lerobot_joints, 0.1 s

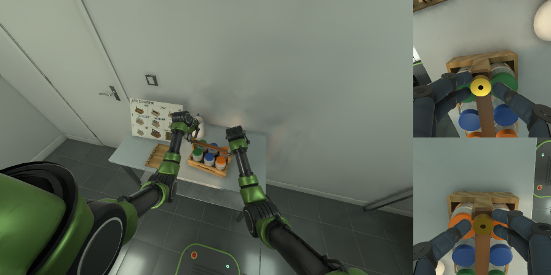R joints -25 29 76 -17 -68 -153, 662 12 196, 1 0 -100, -100 1 -1, 27, tips 0 -23 145, 12 21 146, -12 21 147. L joints 7 28 78 19 -70 152, 695 263 196, 0 0 -100, 94 -35 0, 26, tips 0 22 145, 12 -21 146, -12 -21 146. Torso joints 773. Base. Head 15 49. Camera 111 21 935, 63 17 -76, 26 -97 0
{"right_j1.pos": -24.7, "right_j2.pos": 29.2, "right_j3.pos": 76.2, "right_j4.pos": -17.5, "right_j5.pos": -68.4, "right_j6.pos": -153.4, "right_grip.pos": 21, "right_thumb_x.pos": 0.0, "right_thumb_y.pos": -22.6, "right_thumb_z.pos": 145.3, "right_index_x.pos": 11.5, "right_index_y.pos": 21.0, "right_index_z.pos": 146.4, "right_middle_x.pos": -11.5, "right_middle_y.pos": 21.4, "right_middle_z.pos": 146.7, "left_j1.pos": 7.0, "left_j2.pos": 28.0, "left_j3.pos": 78.2, "left_j4.pos": 18.5, "left_j5.pos": -70.3, "left_j6.pos": 152.0, "left_grip.pos": 21, "left_thumb_x.pos": 0.0, "left_thumb_y.pos": 22.3, "left_thumb_z.pos": 145.0, "left_index_x.pos": 11.5, "left_index_y.pos": -20.9, "left_index_z.pos": 146.1, "left_middle_x.pos": -11.5, "left_middle_y.pos": -21.4, "left_middle_z.pos": 146.4, "t1.pos": 772.8, "forward.pos": 0.0, "left.pos": 0.0, "turn_left.pos": 0.0, "pan.pos": 14.8, "tilt.pos": 49.2}

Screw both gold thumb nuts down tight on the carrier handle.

{"right_j1.pos": -24.7, "right_j2.pos": 29.1, "right_j3.pos": 76.4, "right_j4.pos": -17.5, "right_j5.pos": -68.6, "right_j6.pos": -153.4, "right_grip.pos": 20, "right_thumb_x.pos": 0.0, "right_thumb_y.pos": -20.6, "right_thumb_z.pos": 145.3, "right_index_x.pos": 11.5, "right_index_y.pos": 19.1, "right_index_z.pos": 146.4, "right_middle_x.pos": -11.5, "right_middle_y.pos": 19.4, "right_middle_z.pos": 146.6, "left_j1.pos": 7.0, "left_j2.pos": 28.1, "left_j3.pos": 78.2, "left_j4.pos": 18.5, "left_j5.pos": -70.4, "left_j6.pos": 151.9, "left_grip.pos": 20, "left_thumb_x.pos": 0.0, "left_thumb_y.pos": 20.8, "left_thumb_z.pos": 145.0, "left_index_x.pos": 11.5, "left_index_y.pos": -19.4, "left_index_z.pos": 146.1, "left_middle_x.pos": -11.5, "left_middle_y.pos": -19.4, "left_middle_z.pos": 146.4, "t1.pos": 772.8, "forward.pos": -0.2, "left.pos": 0.0, "turn_left.pos": 0.0, "pan.pos": 14.7, "tilt.pos": 49.2}
